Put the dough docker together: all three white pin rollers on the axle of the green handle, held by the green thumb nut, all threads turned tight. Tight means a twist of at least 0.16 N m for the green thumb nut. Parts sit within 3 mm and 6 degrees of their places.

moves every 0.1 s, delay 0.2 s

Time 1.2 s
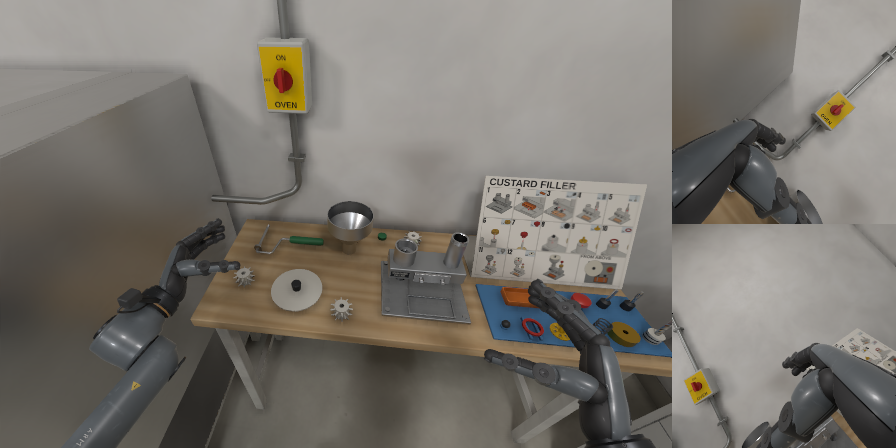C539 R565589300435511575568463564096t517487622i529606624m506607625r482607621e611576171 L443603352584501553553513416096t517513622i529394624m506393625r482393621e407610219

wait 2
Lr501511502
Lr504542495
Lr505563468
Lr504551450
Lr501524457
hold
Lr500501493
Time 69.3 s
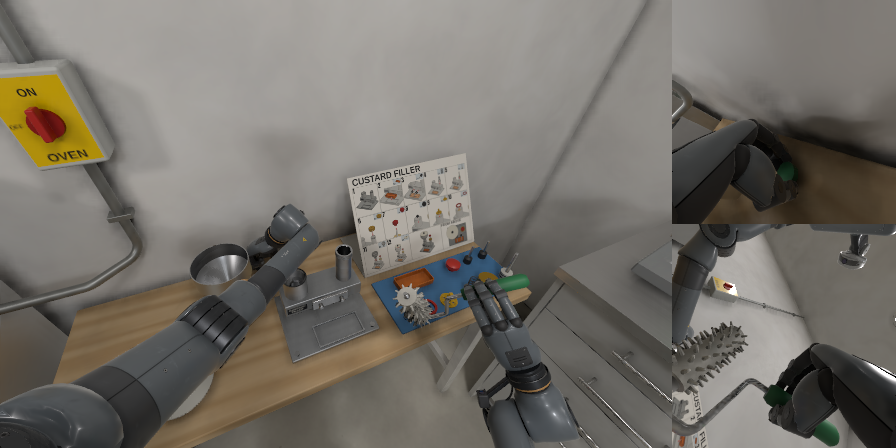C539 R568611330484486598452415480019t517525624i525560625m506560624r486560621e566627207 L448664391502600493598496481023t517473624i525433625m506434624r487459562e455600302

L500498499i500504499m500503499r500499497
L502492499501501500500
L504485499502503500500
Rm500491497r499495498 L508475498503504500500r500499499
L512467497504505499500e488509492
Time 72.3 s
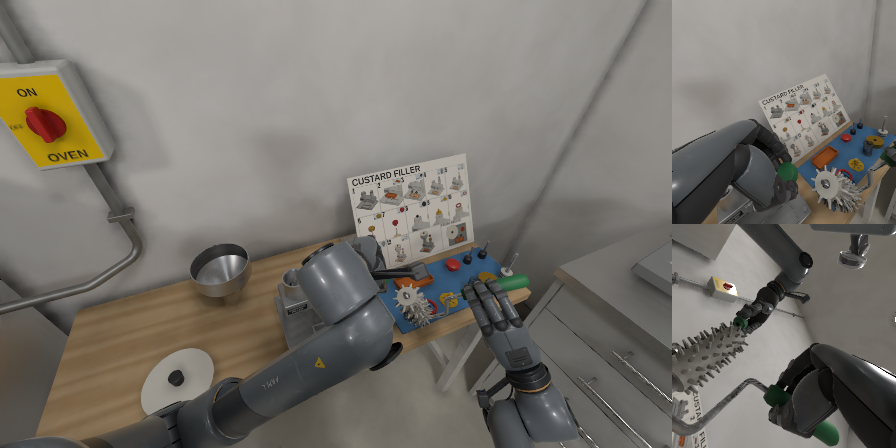C539 R568611330484486598452415480019t517525624i525560625m506560625r486560621e566627207 L524602330539591513508511401023t517473623i525433624m506434624r486457556e445622273

hold
L501499499
hold
hold
hold
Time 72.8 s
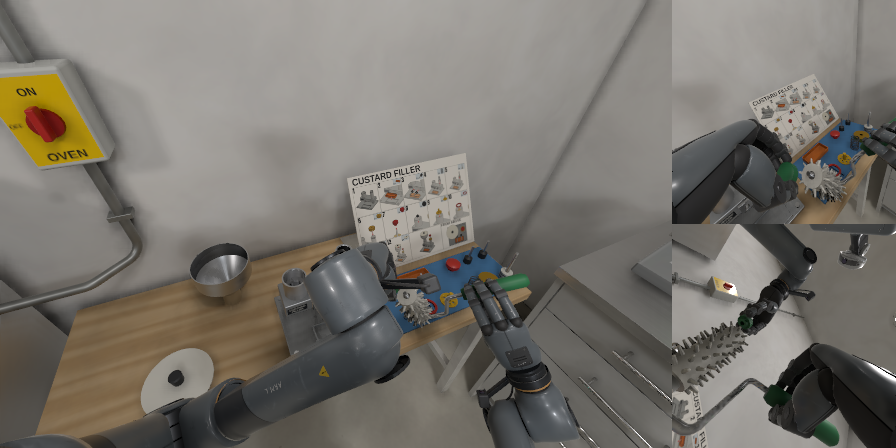C539 R568611330484486598452415480019t517525624i525560625m506560625r486560621e566627207 L526603328539591512504511401023t517473623i525433624m506433624r486457556e445622273

L506503500500500499500
L513505501
L515507501500501499500
L512508501
L507508501
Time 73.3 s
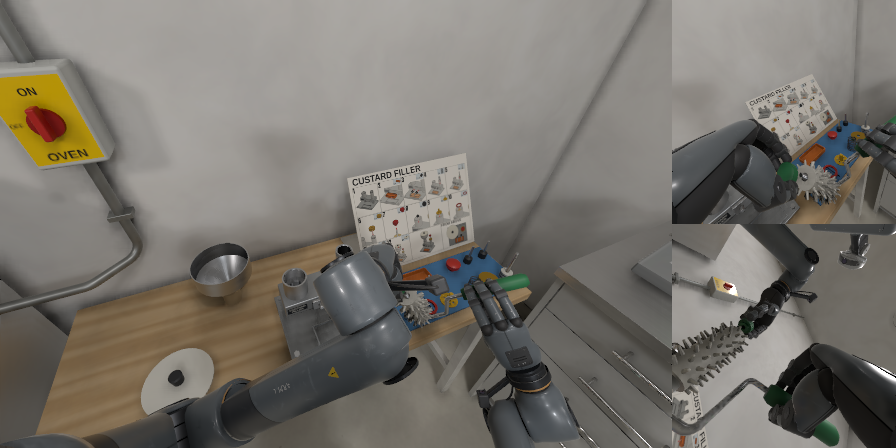C539 R568611330484486598452415480019t517525624i525560625m506560625r486560621e566627207 L530604328540591512504511401023t517473623i525433624m506433624r486457556e447622274

L504506501
L503506501
L504506501
hold
hold
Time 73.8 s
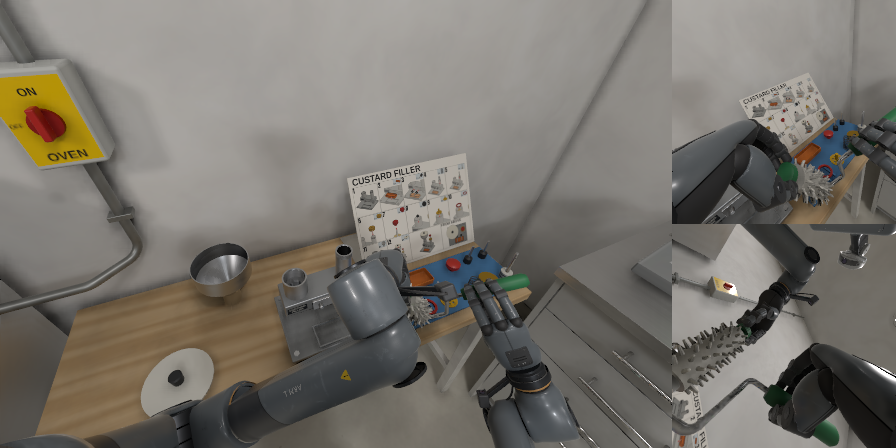C539 R568611330484486598452415480019t517525624i525560625m506560625r486560621e566627207 L534609329540591511504511401023t517473623i525433624m506433624r486457556e447622273

hold
L500500499510520503500
L500501498520540506500e443487509
L498501498525548507500
L497501498525548507500t501490498i500505499m500505499
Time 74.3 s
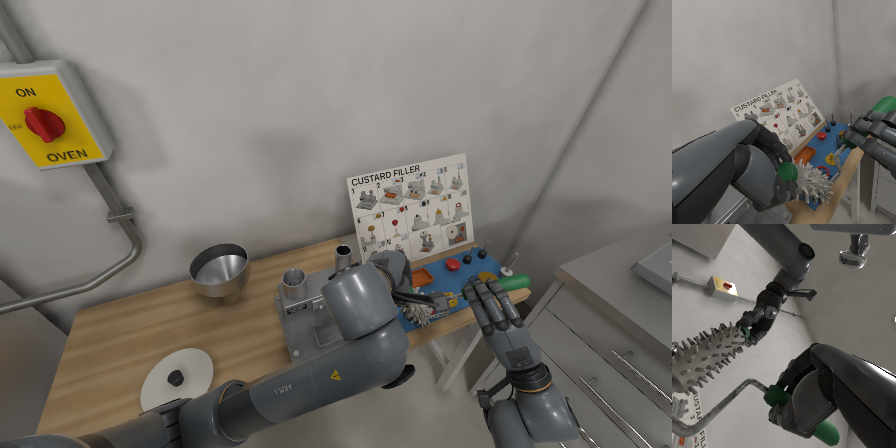C539 R568611330484486598452415480019t517525624i525560625m506560625r486560621e566627207 L534609329539591513475524406023t517473623i525433624m506433624r486457556e435620275

L499501498525549507500t501488497i500506499m500505498
L500500499525548508500
L500500500523544507500
L499501500520540506500t501487497
L498500501515531504500
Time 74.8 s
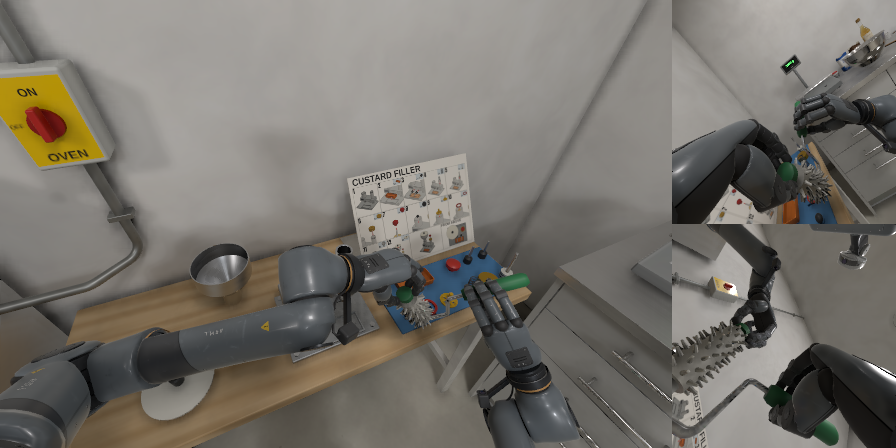C539 R568611329484486598452415480019t517525624i525560625m506560625r486560621e566627207 L533610328540589520414544476022t517473623i525434624m506434624r486457556e409595289

L498498502508516502500
hold
Ri499484494m500490495r499496498 L500500499t500492498i500504499m500503499
L500500499499500500500
hold
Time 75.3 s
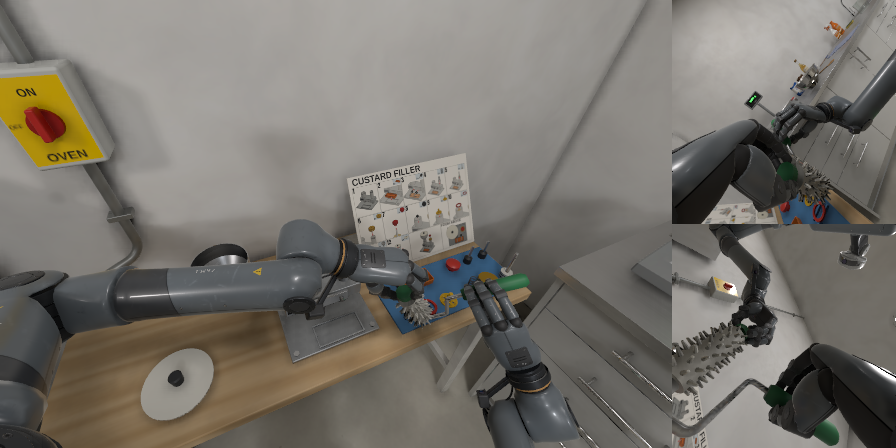C539 R568611330484486598452415480019t517525624i525560625m506560625r486560621e566627207 L533609329543588521410542508023t517472623i525433625m506434624r486457556e405579297

hold
Rr499496499 L499501500508513502500
L498501500516526504500
L498499502519531505500e511473517
L499499501521537507500t501490498i500506499m500505499e520502514
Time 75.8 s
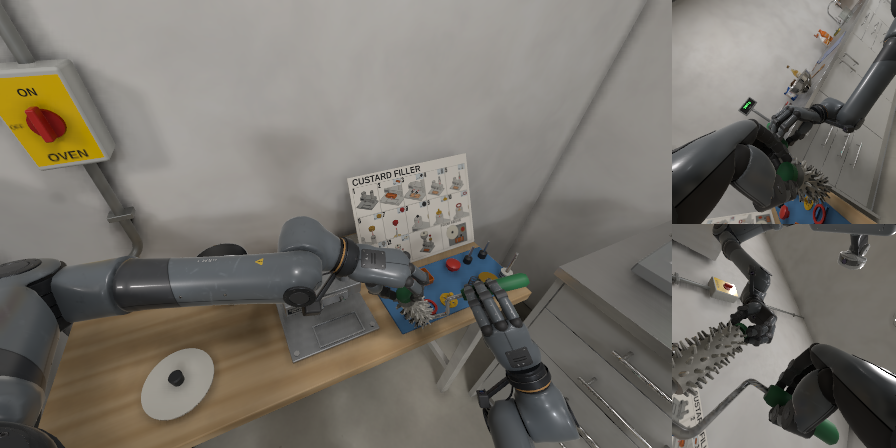C539 R568611330484486598452415480019t517525623i525560625m506560625r486561621e566627207 L533610329544587523412537528023t517472623i525433625m506433624r486457556e406570301

L499499500523544508500t501488497i500507498
L499498500525547509500m500506498
L500498501526548509500
L500499501526548510500
L500499501525546510500e535483518
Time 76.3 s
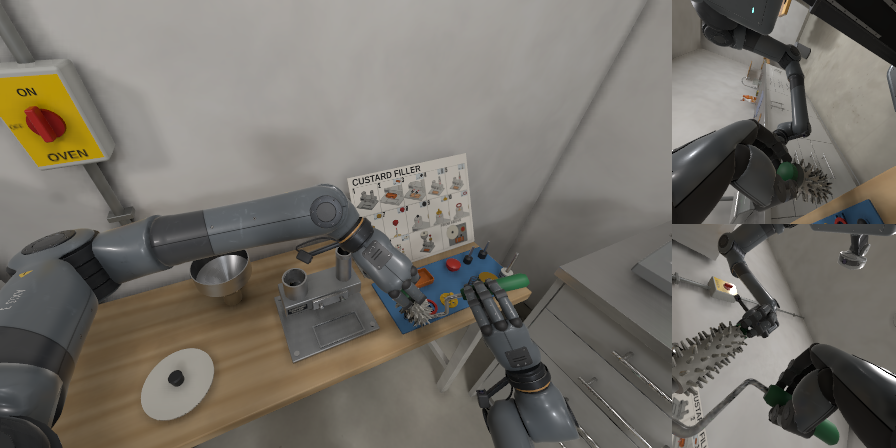C539 R568611329484486598452415480019t517525623i525560625m506560625r486561621e566627206 L533609329550584522459500591022t517472623i525433624m506433624r486457556e420570310

L499499500516530507500
L499499500506512503500
Lt501490498i500505499m500505499
Lt500492498m500504499
Lt500494498i500503499m500503499
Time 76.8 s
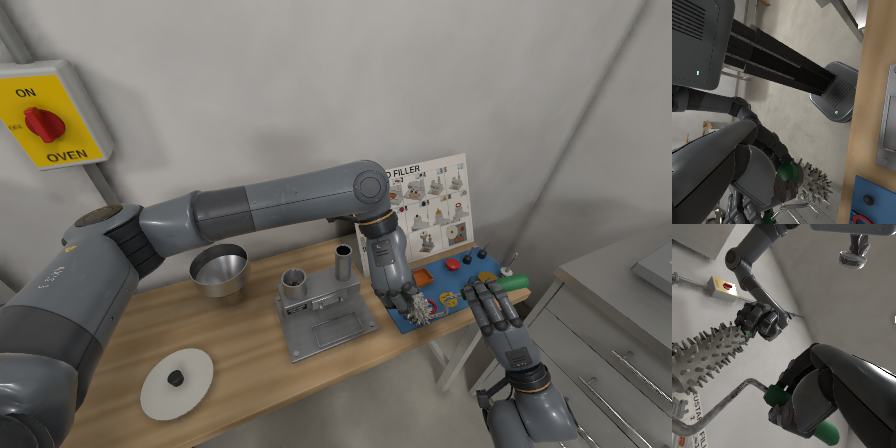C539 R568611330484486598452415480019t517525623i525560625m506560625r486560621e566627207 L533609330552583519504475597022t517472623i525433624m506433624r486457556e430566315

Lt500497500i500501500m500501500
Lt501500500i500499500m500499500
L499500499t500501500i500499500
L499500499499497500500t500501500i500498500m500498500
L499500499490482498500t500502500i500498500m500498500
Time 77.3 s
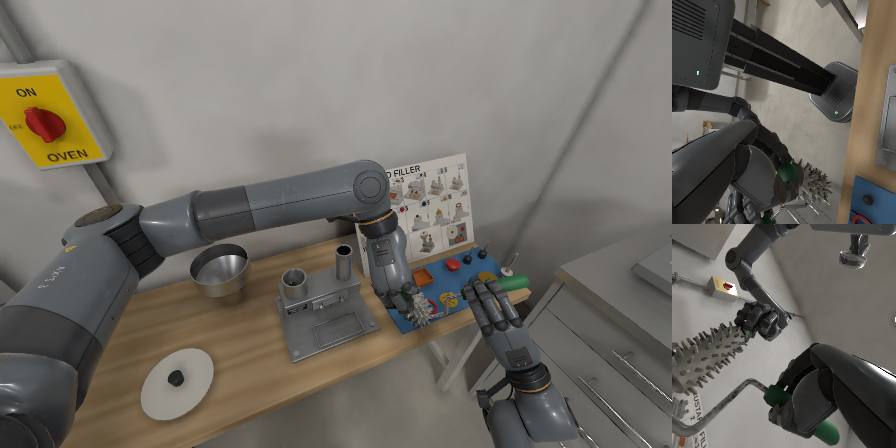C539 R568611330484486598452415480019t517525624i525560625m506560625r486560621e566627207 L533609329552584519504476597026t517474624i525432625m506432625r486457556e430566315

L500500499480464495500t500505500i500495500m500495500r500501501
L500500499474455493500r500501505
L499499499473453492500r500503506e466509482
L499500499472452492500r500502507
L500500499472453492500t500501500r500501505e466498480
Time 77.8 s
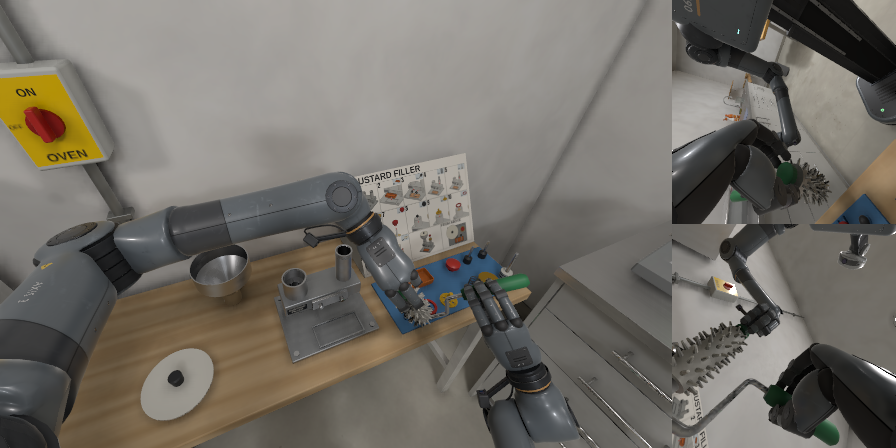C539 R568611329484486598452415480019t517525623i525560625m506560625r486561621e566627206 L533609329546586520445510583036t517479624i526427625m506427625r487459560e418570308

L501500498477461492500r500500504e474489485
L501500499484470493500
L501500499487474494500
L501500497486475494500e490525484
L502499496485473494500e495556474
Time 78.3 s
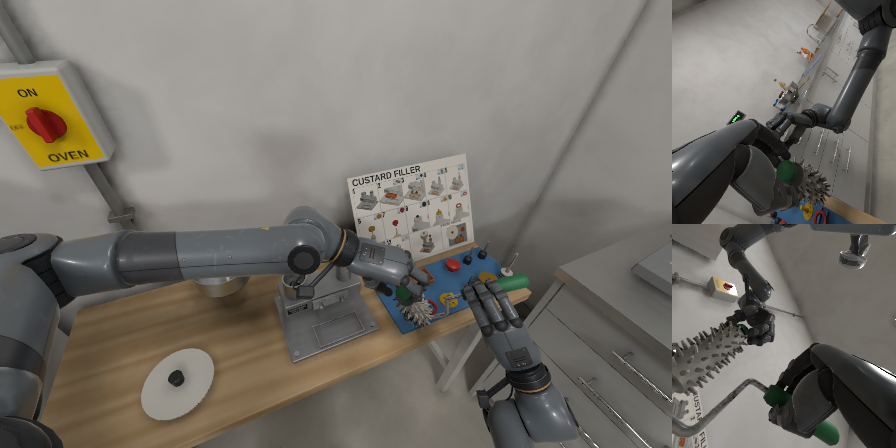C539 R568612330484486598452415480019t517525623i525560625m506560625r486561621e566627207 L533610330545588517411541521037t517480624i526427625m506427625r487460566e406568301

L501499497485470494500
L501499499484467493500
L501499500481461492500
L501499501477454492500
L500499502475450491500
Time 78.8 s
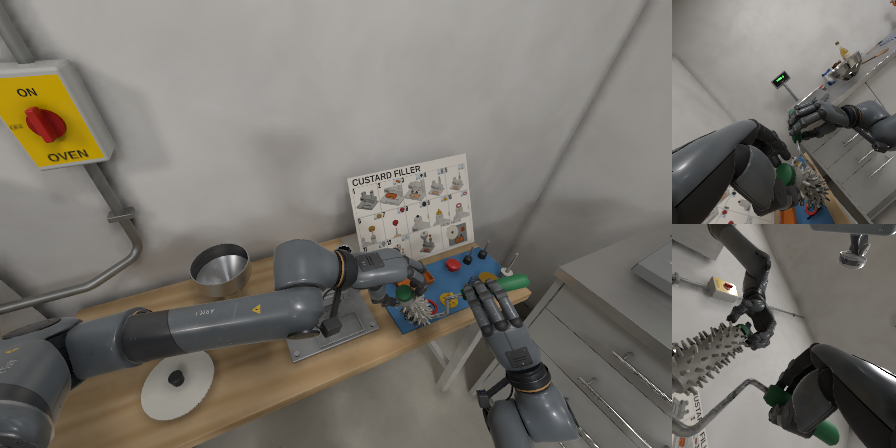C539 R568611330484486598452415480019t517525623i525560625m506560625r486561621e566627207 L534609328546587516423548458037t517480624i526427625m506427625r487460566e410602283

L501500501475450491500
L501500501475451491500e569532475
R500500500500500501500 L501500500476454492500e562516490
L500500499485470496500
L500500499
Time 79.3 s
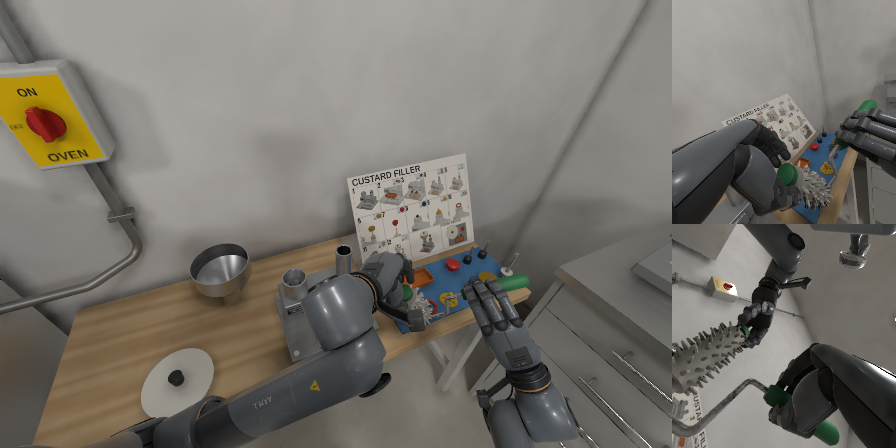C539 R568611330484486598452415480019t517525623i525560625m506560625r486561621e566627207 L534609329547587517489524404037t517480624i526427625m506427625r487460566e436623268

hold
hold
L500501500499501500500t500497500i500503500m500503500
L500502500498501499500t500495500i500505500m500505500
Lt500495500m500505500
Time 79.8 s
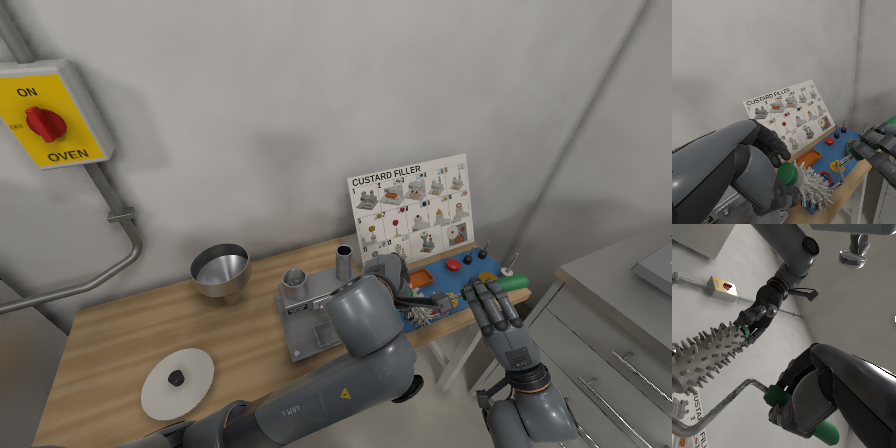C539 R568612330484486598452415480019t517525623i525560625m506560625r486561621e566627207 L534609329545587517507515401036t517479624i526427625m506427625r487460566e446624267

Lt500496500i500505500m500505500
Lt500496500i500505500m500505500
Lt500499500i500505500m500505500
Lt500495499i500503499m500503499
Lt502482495i499508498m500507497r500500498
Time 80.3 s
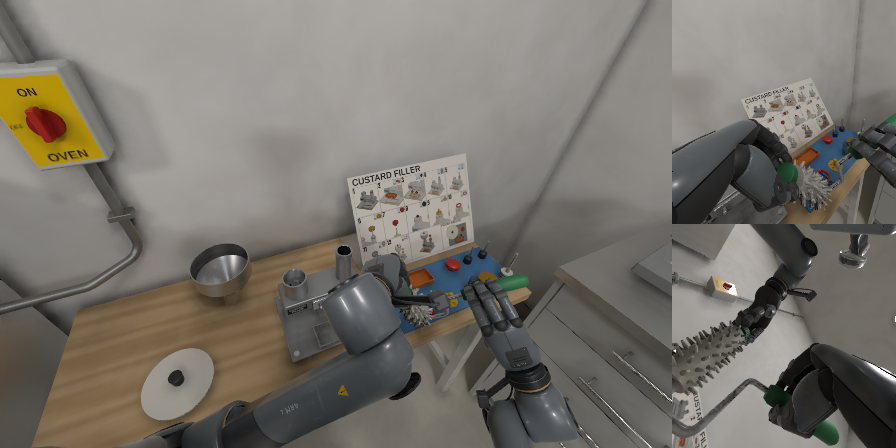C539 R568612330484486598452415480019t517525623i525560625m506560625r486561621e566627207 L534610329546587515507514401025t517475624i525433625m506434625r487460566e446625267

Lt503469489i499513495m500512494r500500497
L499500500502503501500t504467487i499516495m500514493
L499500500511520504500t504468487i499517494m500516493r500500497e469494508
L499500499520538507500r500500497
L497500499524547508500
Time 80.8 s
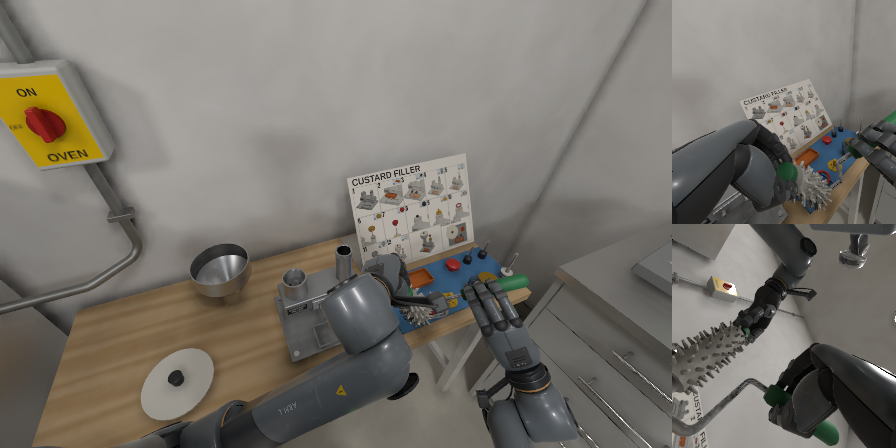C539 R568612330484486598452414480019t517525623i525560625m506560625r486561621e566627207 L533610329546588516494521402021t517472623i525434624m506435624r487460563e440624268

L497500499525549508500r500500497e434460528
R500499500 L499501499526549508500
L500501499525548508500
L499500500520541507500r500499498
L498499501516532505500
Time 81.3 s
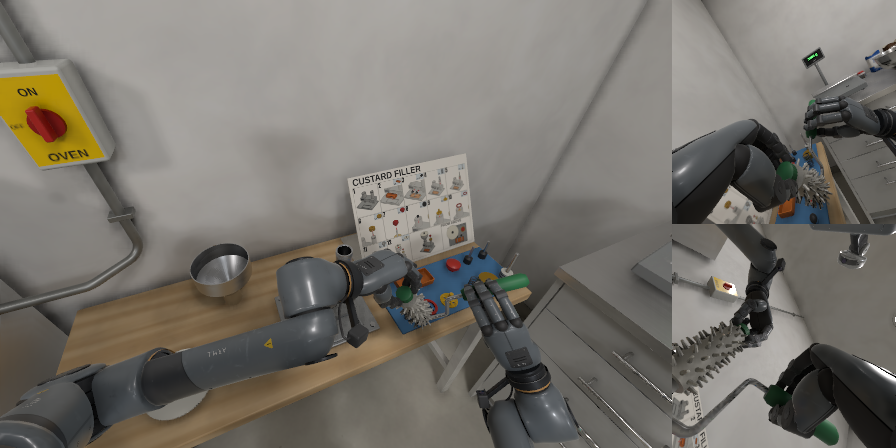C539 R568612330484486598452415480019t517525623i525560625m506560625r486561621e566627207 L534610328545588516422548460021t517472623i525434624m506435624r487460559e410600284

L498500501514529504500
L497500501513527505500r500499499
L497499503513524505500e505452521
L498500502513523505500e511487512
L499500499512524505500e512510507
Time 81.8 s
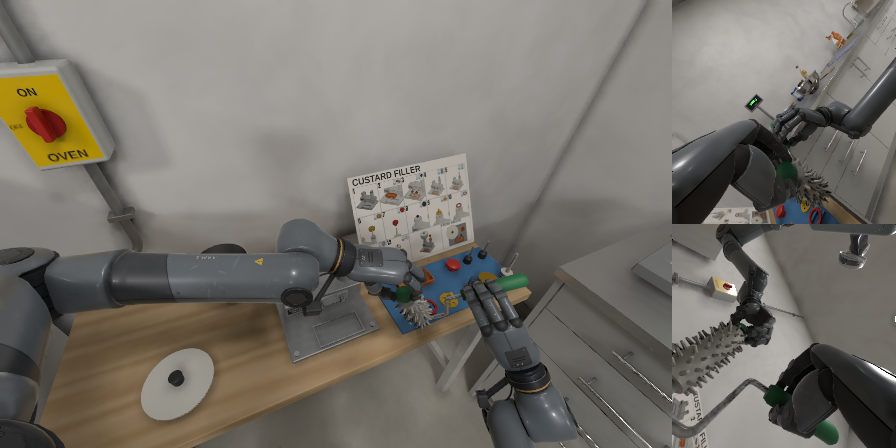C539 R568612330484486598452415480019t517525623i525560625m506560625r486561621e566627207 L533610329546587516411543518020t517471623i525434624m506435624r487458557e405567301

L499499499514529505500
L499499500519539507500
L499499500524546509500
L500499501525549509500
L500499501525549509500e540487521
